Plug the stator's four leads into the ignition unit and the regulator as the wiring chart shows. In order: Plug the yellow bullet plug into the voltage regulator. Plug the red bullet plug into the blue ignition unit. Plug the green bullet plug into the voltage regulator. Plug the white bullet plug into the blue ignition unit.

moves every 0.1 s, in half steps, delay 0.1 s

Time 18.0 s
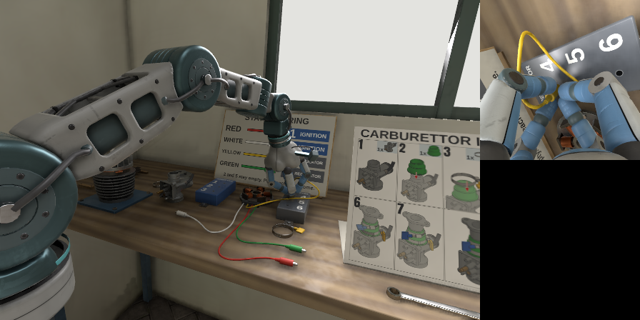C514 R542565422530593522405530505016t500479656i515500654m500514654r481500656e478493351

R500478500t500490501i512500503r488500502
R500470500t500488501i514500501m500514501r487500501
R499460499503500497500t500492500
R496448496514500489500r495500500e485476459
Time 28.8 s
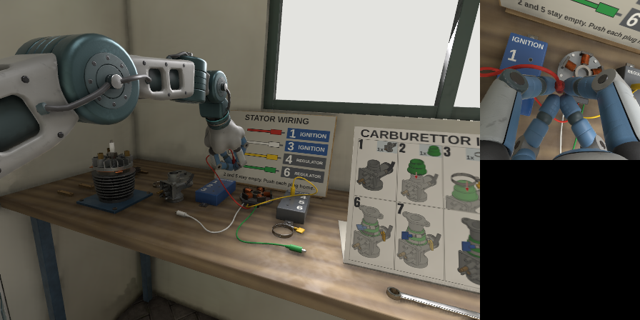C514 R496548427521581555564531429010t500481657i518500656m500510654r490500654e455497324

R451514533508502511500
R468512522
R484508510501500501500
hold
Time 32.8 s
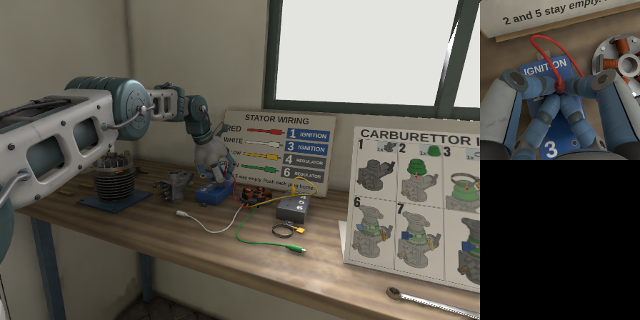C514 R488564442528589536521531407009t500481656i518500656m500510653r490500654e453505351

R500504500471500519500
R499504499471500522500
R500506500473500521500
R499508501
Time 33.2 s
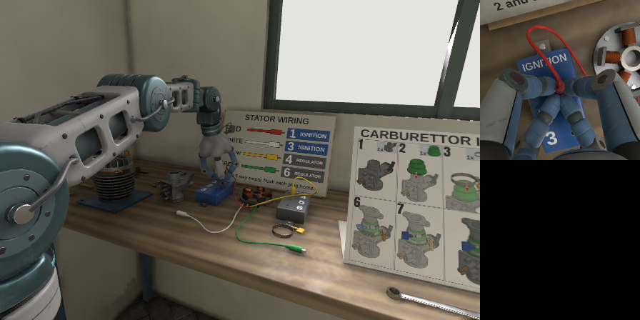C514 R488563442515597518517516403008t500482656i517500655m500509653r491500653e458503364

R496514498
R497518494500500500500
R496524496501500499500
hold
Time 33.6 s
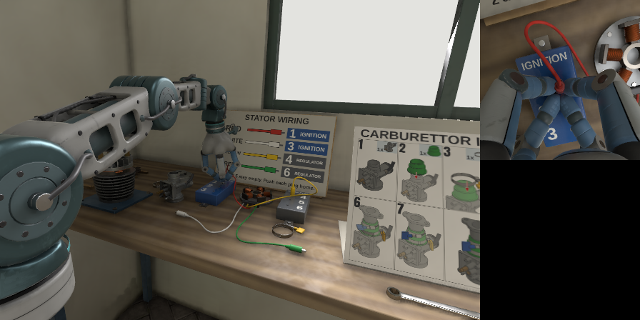C514 R489564442513598516517514402008t500482656i517500655m500509653r491500653e458504364

hold
R496522496
hold
R496522496494498503500
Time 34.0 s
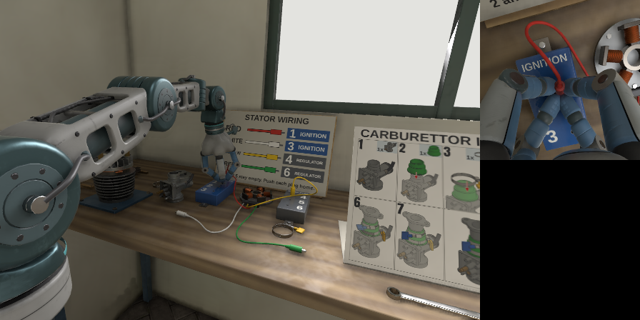C514 R489564442514597517517515403008t500482656i517500655m500509653r491500653e458504363

R497522497486498508500
R497524497478500515500
R497524497481500512500
hold
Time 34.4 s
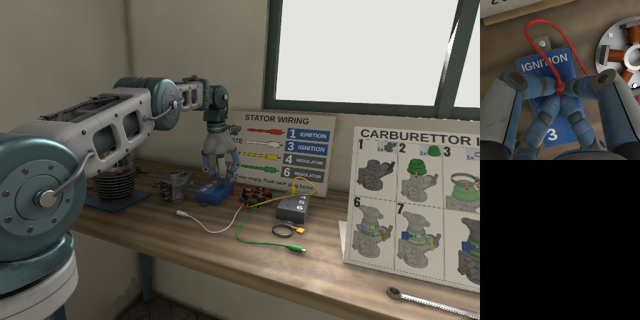C514 R489564443509599510517509402008t500482656i517500655m500509653r491500653e459504370

R493522490
hold
hold
R497520494
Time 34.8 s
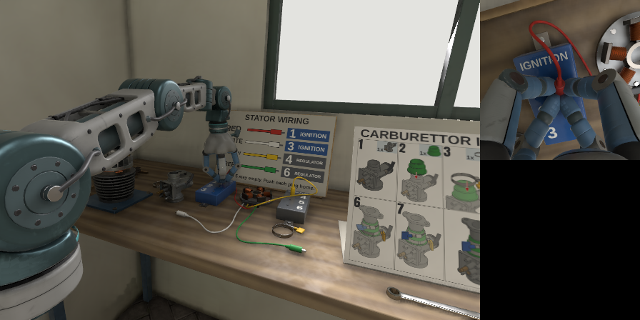C514 R488565442508599508517507402008t500482656i517500655m500509653r491500653e459504370

R497522494
R497522494
hold
hold
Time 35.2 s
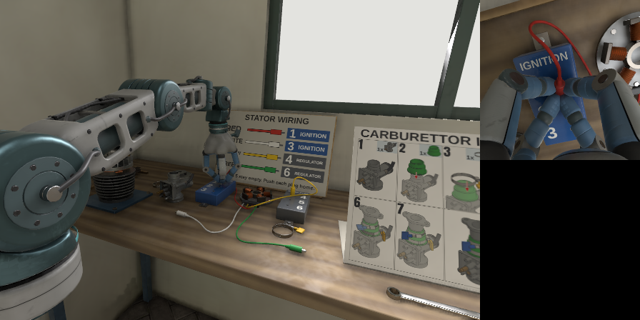C514 R488565442508599509517507402008t500482656i517500655m500509653r491500653e459505370

R497526494
R497528494
hold
hold
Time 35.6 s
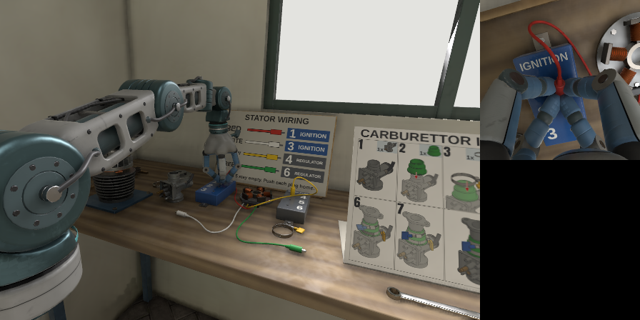C514 R489565442508599509517507402008t500482656i517500655m500509653r491500653e460505370

R496508496
R496494496
R496494496
R497496497
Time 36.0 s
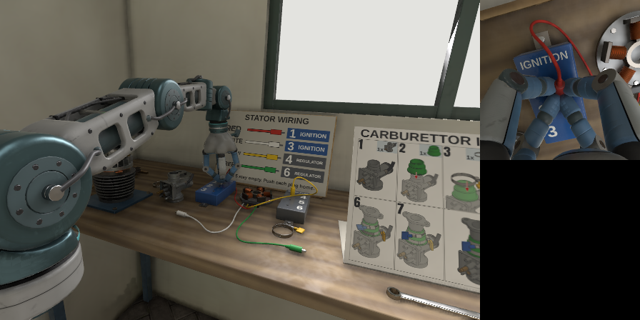C514 R488564442507599507517506402008t500482656i517500655m500509653r491500653e459504370

hold
hold
R501496499503500497500t500516492i477500487m500484490r517500489
R501492499507500496500t500514493i480500489m500487492r514500491
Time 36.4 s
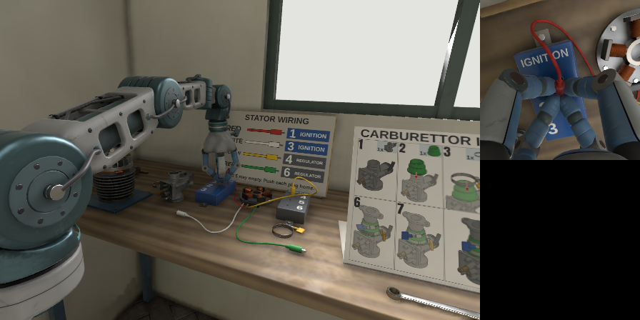C514 R488564442507599507517506402008t500482656i517500655m500509653r491500653e459503370

R500492497517500489500t500513494i482500490m500489493r512500493
R500494497524502482500t500512495i483500492m500490494r510500494
R499494496529500481500t500511495i485500492m500491495r509500495
R496498498530500479500i485500492m500492495r508500495
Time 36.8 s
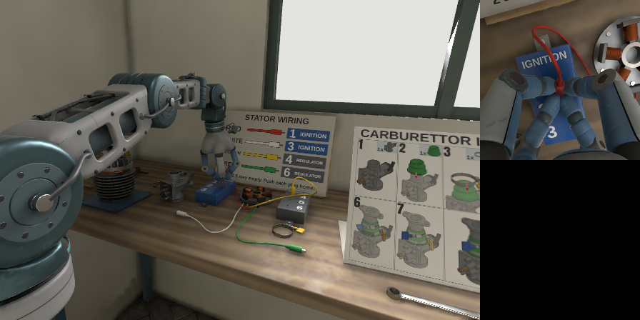C514 R488562442517596520517517403009t500481657i518500656m500509653r490500653e456502358

R499502499532500478500t500510495i486500493m500492496r508500496e469516430
R497502497532500478500m500493496r507500496
R499502499532500478500
R497506500532500478500t500510496i487500494
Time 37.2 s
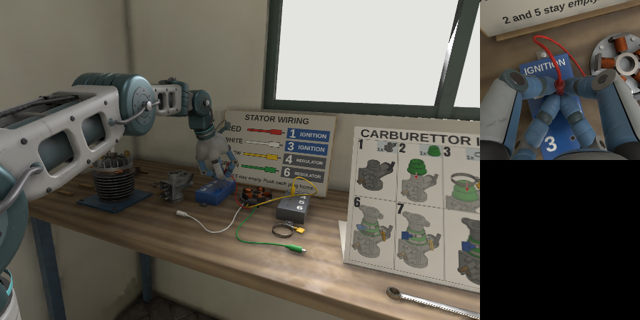C514 R488562442530587539521534408009t500481657i518500656m500510654r490500654e452505348

R497506500530500479500
R499508499529500481500m500493496r507500496
R500508500524500482500t500509495
R499506501519498488500
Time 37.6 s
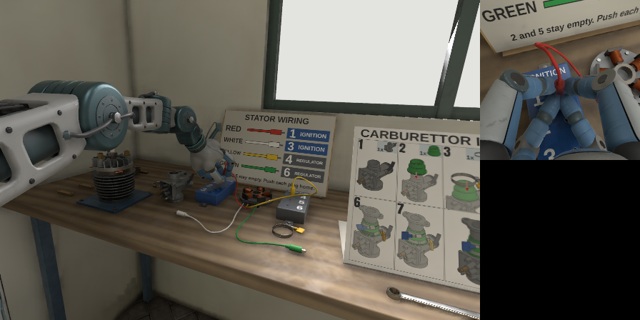C514 R489563442543569558528551419009t500481657i518500656m500510654r490500654e443510335

R499504501510498493500
hold
hold
hold
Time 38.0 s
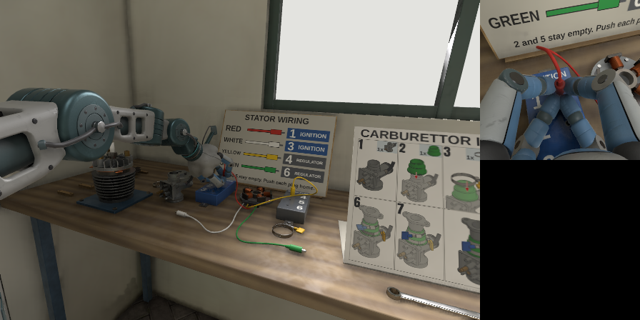C514 R488563442546563563531555422010t500481656i518500656m500510654r490500654e442511333

R501500499
hold
hold
R499502499
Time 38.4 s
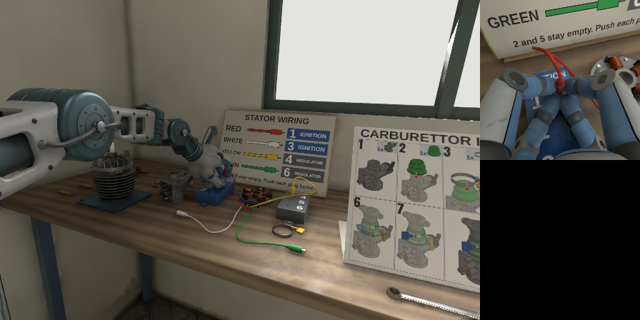C514 R489563442545563563531555422010t500481656i518500656m500510654r490500654e442511333

R497506497
R497508497
R500506500
R501506499
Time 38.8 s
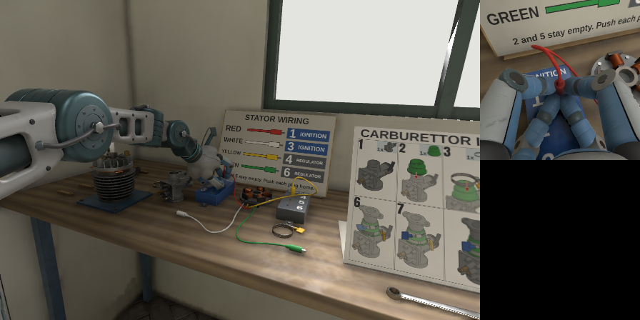C514 R488565442545563563531555422010t500481656i518500656m500510654r490500654e442511333

R501506499
R500508500
hold
R500506500
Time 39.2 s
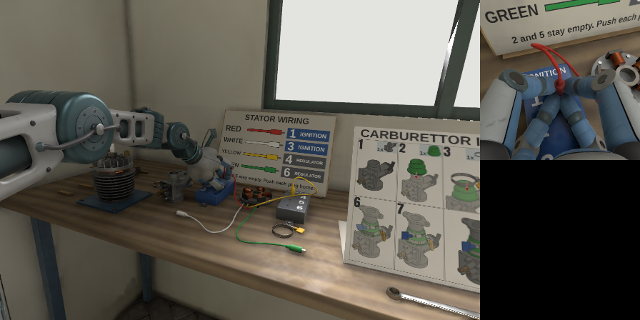C514 R488566442546563563531555422010t500481656i518500656m500510654r490500654e442512333

hold
hold
R500504500489500508500t500514494i479500488m500487492r514500492
R501502501477500516500t500518491i474500484m500481488r519500488
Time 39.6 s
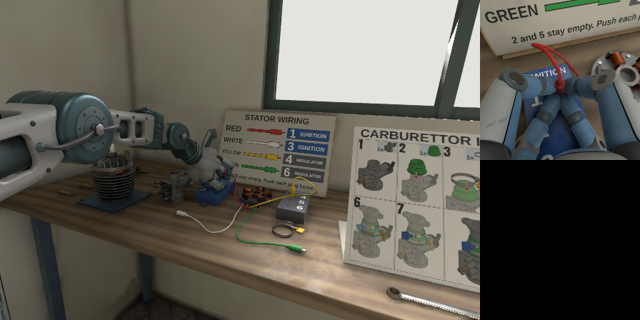C514 R488566442544566561530554421009t500481656i518500656m500510653r490500654e443511334

R503500503473500521500t500516492i477500486m500484490r516500490
R500500500473500521500t500517491i475500484m500482488r518500488
R499500499471500519500t500518490i474500483m500481487r519500487
R500498500471500519500
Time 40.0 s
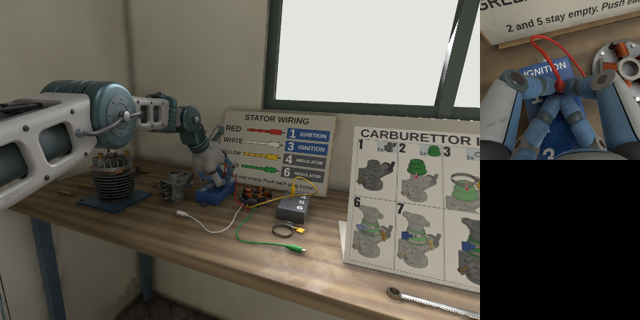C514 R488565442534582547523541412008t500482656i517500656m500509653r491500653e449507342

R500498500471500522500
R500498500471500522500
R500498500473500521500
R500498500471500519500
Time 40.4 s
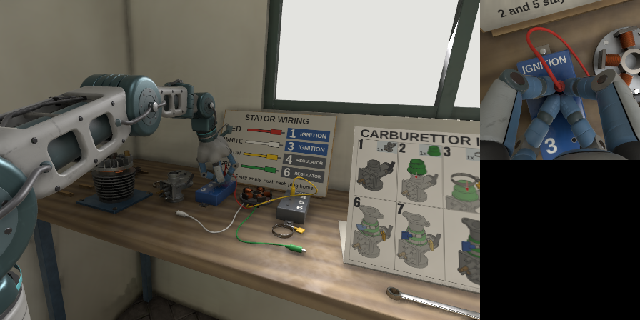C514 R488565442522592531519527406008t500482656i516500655m500509653r491500653e454504351

R503498503471500519500i475500485
R501500501474500519500
R500504500
R499510499
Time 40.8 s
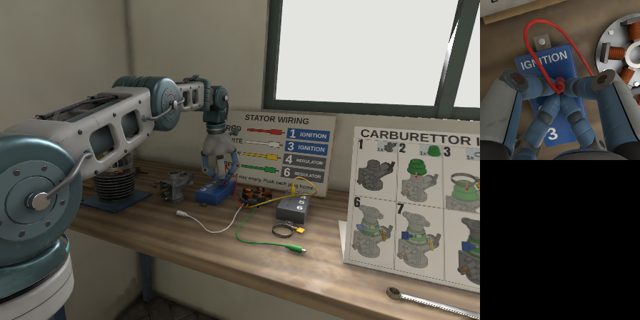C514 R488564442509599513516512402008t500482656i516500655m500509653r491500653e460504365

R499516496501500499500
R499520499503500497500
R499518499
hold
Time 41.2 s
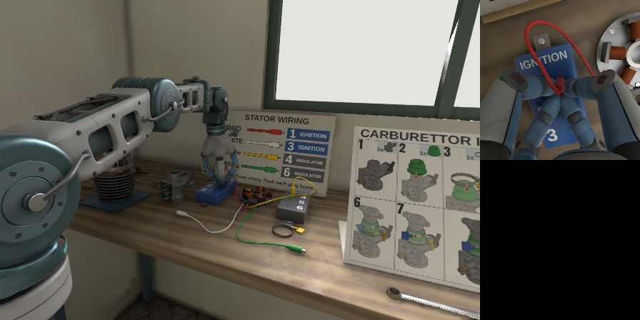C514 R488566442511598515516514402007t500482656i516500655m500509653r491500653e459504363

hold
hold
R501502499
R501494499
R500494500
